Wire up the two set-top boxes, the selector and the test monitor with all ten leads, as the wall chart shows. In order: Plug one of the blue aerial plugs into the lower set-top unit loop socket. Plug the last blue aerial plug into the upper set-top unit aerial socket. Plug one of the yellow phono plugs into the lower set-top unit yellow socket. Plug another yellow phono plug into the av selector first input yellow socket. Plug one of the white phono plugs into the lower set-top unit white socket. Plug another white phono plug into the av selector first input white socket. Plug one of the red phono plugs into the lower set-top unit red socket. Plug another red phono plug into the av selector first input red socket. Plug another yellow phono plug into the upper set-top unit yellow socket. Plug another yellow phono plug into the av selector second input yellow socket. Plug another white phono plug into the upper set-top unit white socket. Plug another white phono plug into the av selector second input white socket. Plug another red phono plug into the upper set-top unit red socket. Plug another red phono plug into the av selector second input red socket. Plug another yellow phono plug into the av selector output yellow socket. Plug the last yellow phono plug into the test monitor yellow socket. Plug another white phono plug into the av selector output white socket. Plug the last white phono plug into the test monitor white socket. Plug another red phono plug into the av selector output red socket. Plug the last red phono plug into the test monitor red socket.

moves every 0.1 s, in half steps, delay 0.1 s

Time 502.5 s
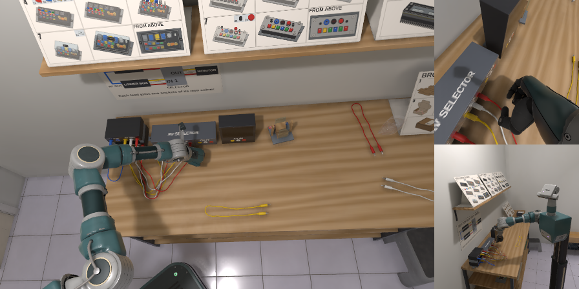C565 R441803374459587526591542501010t517529606i518565608m507543574r490540566l479540559e378702330

hold
hold
hold
Re482540486
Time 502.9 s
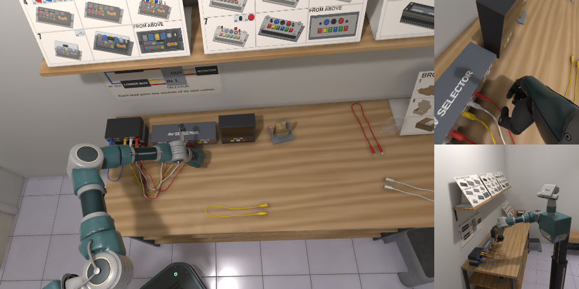C565 R441803374459588526591542501010t517529606i518565608m507543574r490541566l479540559e378702330

R499500496e466576471
R496502496499498501500e465594461
R496500496e477596459
Re487596455
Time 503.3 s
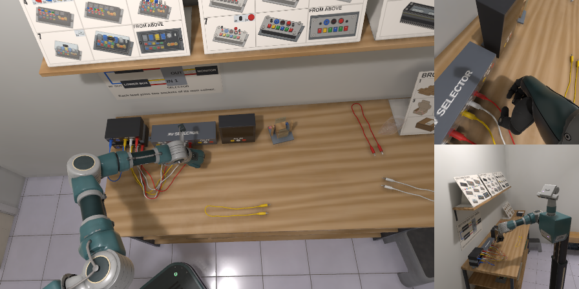C565 R441803374459588525591542501010t517529606i518565608m507543574r490541566l479540559e371719323

R499500496500500500500e495594453
R497502494e505592452
R497502494500500500500e515592451
Re527588452
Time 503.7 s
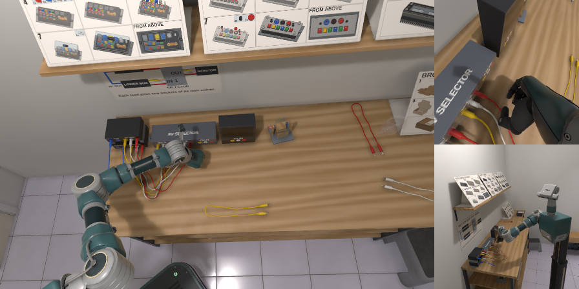C565 R441803374459588525591542501010t517529606i518565608m507543574r490541566l479540559e371739312

R499500496e537584451
R500502494499500501500e545578451
Re552574453
R500500494e559568455
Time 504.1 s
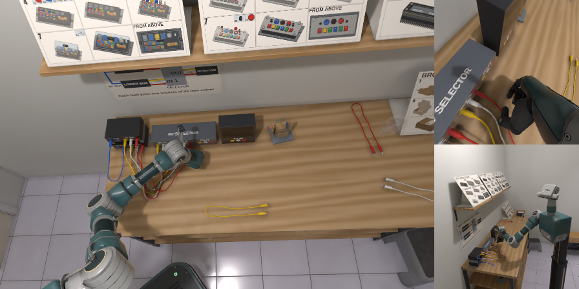C565 R441803374459588525591542500010t517529606i518565608m507543574r490541566l479540559e379756302

R500500494e566562454
R503500495e573554456
R503500495e580548460
R502500496500502500500e584542462
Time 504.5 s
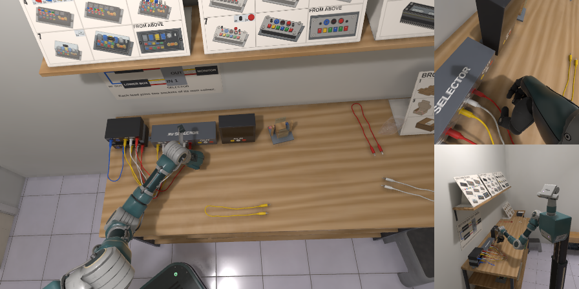C565 R441803374459588525591542501010t517529606i518565608m507543574r490541566l479540559e393768292

R502500496e580532469
Re552516483
R500498497
hold
